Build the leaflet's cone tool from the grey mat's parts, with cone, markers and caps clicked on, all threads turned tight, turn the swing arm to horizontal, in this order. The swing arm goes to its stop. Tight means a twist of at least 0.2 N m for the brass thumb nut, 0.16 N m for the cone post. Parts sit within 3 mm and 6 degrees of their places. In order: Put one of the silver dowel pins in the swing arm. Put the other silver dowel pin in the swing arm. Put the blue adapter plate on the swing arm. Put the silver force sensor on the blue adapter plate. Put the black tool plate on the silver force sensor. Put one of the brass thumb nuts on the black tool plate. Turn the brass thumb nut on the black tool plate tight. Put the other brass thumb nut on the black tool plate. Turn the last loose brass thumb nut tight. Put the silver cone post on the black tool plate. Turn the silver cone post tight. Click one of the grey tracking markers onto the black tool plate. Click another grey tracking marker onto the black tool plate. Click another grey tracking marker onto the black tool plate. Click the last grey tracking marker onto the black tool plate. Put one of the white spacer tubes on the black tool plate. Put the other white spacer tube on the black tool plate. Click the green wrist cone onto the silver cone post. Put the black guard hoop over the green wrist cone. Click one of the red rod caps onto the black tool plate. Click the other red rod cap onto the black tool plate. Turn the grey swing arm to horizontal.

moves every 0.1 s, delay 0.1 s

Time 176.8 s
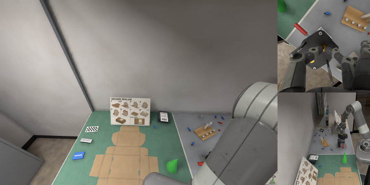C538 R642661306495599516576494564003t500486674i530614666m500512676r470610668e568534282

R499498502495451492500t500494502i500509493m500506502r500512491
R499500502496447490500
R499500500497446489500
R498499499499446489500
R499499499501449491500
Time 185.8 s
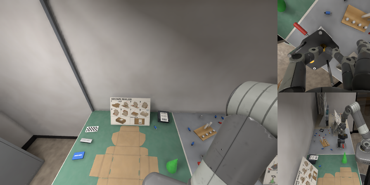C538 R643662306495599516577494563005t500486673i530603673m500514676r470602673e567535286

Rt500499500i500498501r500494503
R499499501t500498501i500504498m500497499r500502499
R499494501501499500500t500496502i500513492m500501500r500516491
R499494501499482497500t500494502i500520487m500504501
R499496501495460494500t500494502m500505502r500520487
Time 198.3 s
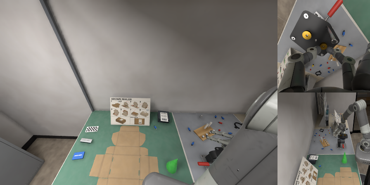C538 R642661307507599514436493577016t500479676i530625657m500518678r470624657e565530273

R500510500500498499500t500500501i500499500m500499500r500501500
R500506501498518503500t500505499i500497502m500493498r500498502
R500503501497534506500i500494505r500493506e497506521
R501503502496543508500
R501503501496550509500i500495504r500492506
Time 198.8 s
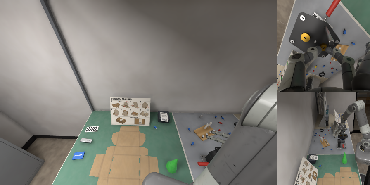C538 R642663307505599511457493590011t500481676i530621660m500515677r470621660e565531276

R501504500498554510500t500505498i500492506m500494498r500494505
R501504500501555511500i500492506m500493498r500492505
R501503499503555511500t500506498i500492505m500492498r500492505e504510520
R500503499505555510500i500492505r500493505
R499503500504545507500i500492505r500492505
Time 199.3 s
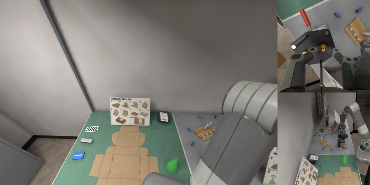C538 R643663307495599511555493584009t500482675i530610668m500514677r470609669e566536287

R499503500502523504500t500505499i500492505m500494498r500492505
R499503501501506501500t500503499i500492505m500495498r500495503
Ri500494503m500497499r500497501
Rt500501500i500499500r500501499
R499501501i500504498m500498499r500503498
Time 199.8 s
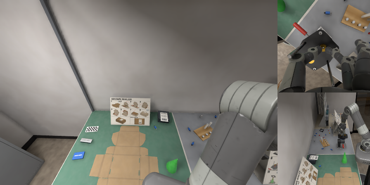C538 R643663306495599516577493563008t500483675i530599674m500514677r470601674e566537289

R499496501t500499500i500513493m500501500r500511493
R499494502499490499500t500497501i500519488m500503501r500516489
R500495502496468495500i500520486m500504501r500518487
R500498501495452492500t500497501i500512490m500504501r500515489e498496494
R499500501496447491500i500508493r500508494
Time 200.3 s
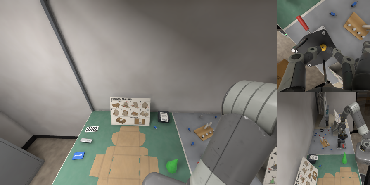C538 R642661307496599511552493585013t500481676i530620661m500517678r470619662e565536287

R498500501497446490500r500503497
R499499499499446489500
R499499499502449490500r500501499
R499500499503455492500
R499500499504460493500t500502500m500499500
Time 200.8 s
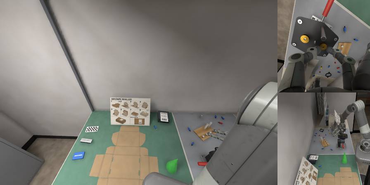C538 R642661307506599510455493589016t500480676i530625657m500518678r470625657e564531277

R500504499503473496500t500503499i500499501m500497499r500499501
R500509499501490498500t500501500i500500501m500499500
R501508501499510501500t500503499m500496499e501504511
R500504502497529505500t500504499i500496504m500494498r500495505e497505518
R500503502496540507500i500494505r500493506e497507523
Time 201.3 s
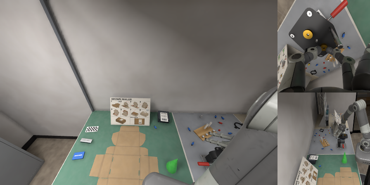C538 R642663307507599513438494578012t500481676i530624657m500516677r470624657e566530273

R501503501497547509500i500494505r500493506
R501503501498553510500t500505498i500495504m500493498r500494505
R501503500500555510500t500506498i500492506m500492498r500493505e502512527
R501503500502555510500i500492506m500491497r500493505
R500503500504555510500t500506498i500492506r500493505
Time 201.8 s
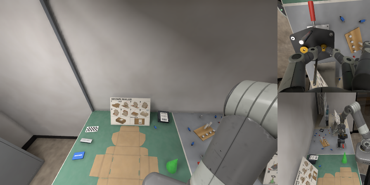C538 R642663307498600508528493596010t500482675i530615665m500515677r470614666e565535285

R500503499505552509500i500494504r500494504
R500498500504532506500t500504499i500500499m500495499r500499500
R499494501501507502500t500499500i500509493m500501500r500510493
R499494501498479497500t500496501i500513490m500504501r500514490
R499497501495457493500i500514489r500513490e497497494
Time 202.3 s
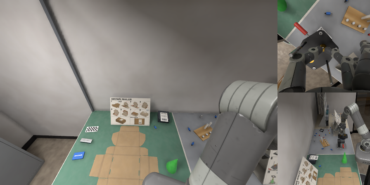C538 R642661306495599515573494569006t500484675i530614666m500513676r470614666e565537289

R500499501495448491500t500496501r500507494
R499500502497446490500m500502501r500504496
R499499500499446489500
R498499499501447489500r500502498
R499500499502453491500r500503497
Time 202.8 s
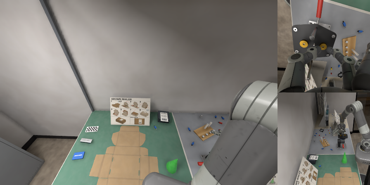C538 R642661307503600508479493598015t500480676i530624657m500518678r470621660e564533281

R500500499503458493500r500503497e501494483
R500502499504466495500t500501500m500498499r500503497
R499507499502483497500t500504499i500497502m500493498r500502498
R500509499500502500500t500501500i500500501m500498499r500504496
R500506502498523504500t500504499i500498502m500493498r500502498
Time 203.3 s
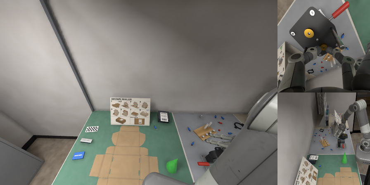C538 R642663307507599515429494570011t500481675i530623658m500515677r470620661e565530273

R501503502496537506500t500504499i500495504r500499501
R501503502496545508500i500492506r500498502e497509527
R501503501497551509500i500492506m500494498r500498502
R502504500499554510500t500505499i500493505m500493498r500496503
R502504500501555511500t500505498i500493505m500492497r500495504
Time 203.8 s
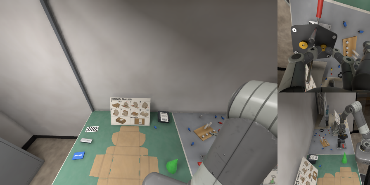C538 R642663307501600507500493600010t500481675i530616664m500514677r470617663e565534283

R501503499503554510500i500492505r500495504e503511519
R500504499505554509500i500492505r500496503
R500503499504538506500i500492505m500493498
R500503500502516503500i500492504m500492497r500497502
Rt500505499i500492504m500491497
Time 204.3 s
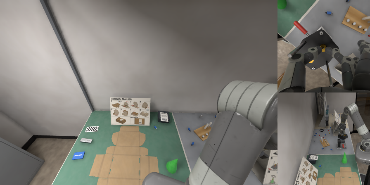C538 R643663306495599515575494566008t500483674i530605671m500514677r470610669e566537290

Ri500493504
hold
R500499501t500503499i500502500m500493497r500502498
R500495501500500500500t500499500i500514492m500498499r500509493
R499494501498484497500t500496501i500517490m500504501r500514489
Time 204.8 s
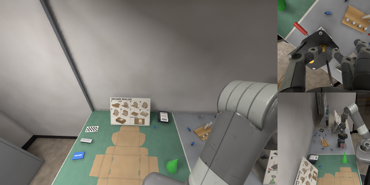C538 R642662306495599516576494565005t500485674i530599674m500513676r470609670e565537290

R499496501496462494500t500494502i500516490m500507503r500513490e498496495
R499498501495450492500i500515488r500509492e498495492
R499500501496447490500i500511491m500503501
R499500500498447490500
R499499499500447490500i500504497
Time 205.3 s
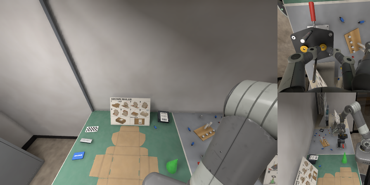C538 R642661307500600507505493600015t500480676i530622659m500518678r470623658e564534285

R499500499502451491500
R499500499504456492500
R499501499504463494500t500501500m500499500
R500505499503479496500t500503499i500498501m500494498r500499501
R500509500501494499500t500501500i500499500m500499500r500501500
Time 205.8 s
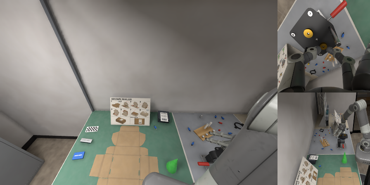C538 R642661307507599515429494571015t500480676i530625657m500518678r470624657e565530272

R500509500t500504499i500499501m500494498r500499501e503503508
R500508500t500509497i500496504m500487495r500495505e502503508
R500508500t500511496i500494505m500483494r500493506
R500507500499504501500t500511496i500493506m500483494r500495504
R500507500498519503500t500511496i500493505m500482493r500496503
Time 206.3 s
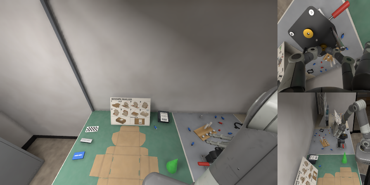C538 R642663307507598516429494570009t500483675i530619662m500515676r470619662e566530274

R501508501496534506500t500511496i500492506m500482493r500495504
R502508502496542508500m500481492r500494504
R502508501497545508500t500508497i500493504m500480491e500512530
R501508500498546509500t500509497i500495503m500479491r500497502
R500508500499546509500t500510496i500496503m500478490r500495503
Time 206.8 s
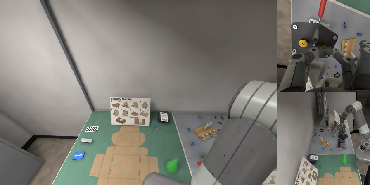C538 R643663307503600507489493599004t500487673i530609669m500514676r470611668e565533282

R500508499501546509500i500495503m500477490r500494504
R499508499503545508500t500511496m500476489
R497508500503530506500t500512495i500498501m500474488r500495503e503507512
R496508502i500497501m500473487
Rt500513495i500496502m500472486r500497501
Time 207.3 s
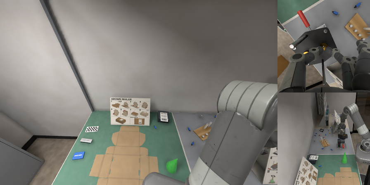C538 R643663306496599511554493584004t500487673i530603672m500514677r470605672e566538291

Rt500513494m500471485r500497501
R496508503500503501500t500514494i500497502r500496502
R496508503502516503500i500497501m500469484r500495502
R496508502504530505500t500515493i500497501m500468483r500495502
R495508503503524504500
R496508505502511502500i500498501r500498501
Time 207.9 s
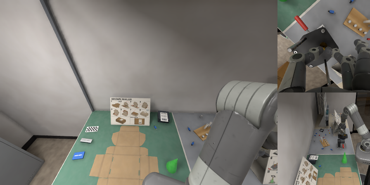C538 R644663306495599514571493570003t500487673i530597675m500514677r470597675e566538292

R496508505
hold
Rr500499501
R496505506500499501500t500511496i500506497m500475488r500506497
R496502506499497500500t500501500i500519489m500490496r500516491
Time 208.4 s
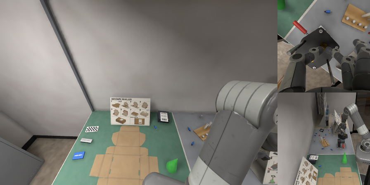C538 R643663306496599516576493564004t500487673i530595676m500514677r470596676e566538292

R496498505500498500500t500493503i500520488m500503501r500522487
R496493505t500492503i500517489m500505501r500521486
R499488505t500492503i500513490m500507501r500515488
R504484507499500500500i500510492m500504501
R509483513498498499500t500498500r500505496
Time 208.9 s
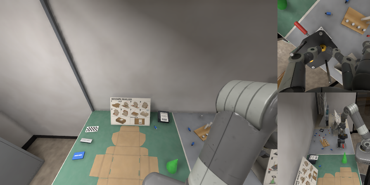C538 R643660307495599515574493567013t500481675i530618662m500517678r470620661e564537290

R512483519498497498500t500497500m500503500
R514480524498497498500t500495500m500505500e498506512
R516474527497496498500
R517470530497496497500t500497500
R518468531497496497500
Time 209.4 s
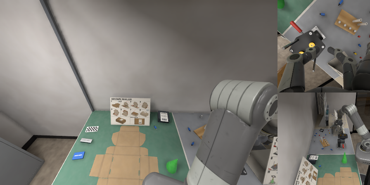C538 R650648318498599511570494571024t500475676i530624657m500523678r470625656e563539294

R517469528498496497500
R515472524498496497500
R511475519498497498500
R509479514499498498500
R507489511
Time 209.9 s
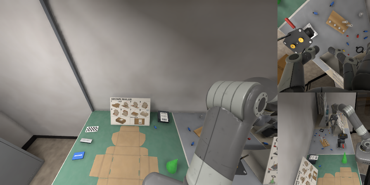C538 R658632332502600506564494576026t500474676i530624657m500524678r470625657e565542298

R505498508500499499500
R503501505
hold
hold
hold
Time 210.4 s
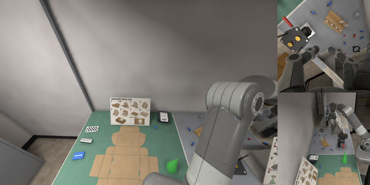C538 R661629336504600505563494578026t500474676i530624657m500524678r470625657e566543300

hold
R500501500
hold
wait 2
B500500502
B500500509
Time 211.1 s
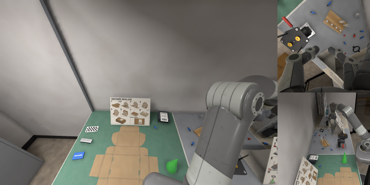C538 R661629336504600505563493577026t500474676i530624657m500524678r470625657e566543300

B500500520
B500500532
R499500501 B500500542
R499500501 B500500551
R499500501499499500500 B500500558
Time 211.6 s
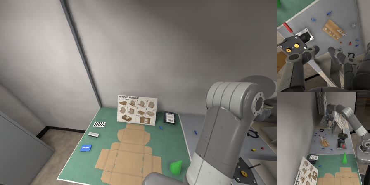C538 R661629336504600505563493577026t500474676i530624657m500524678r470625657e567543299

B500500565
R499500500500500500500 B500500571
B500500575
B500500577
B501500577
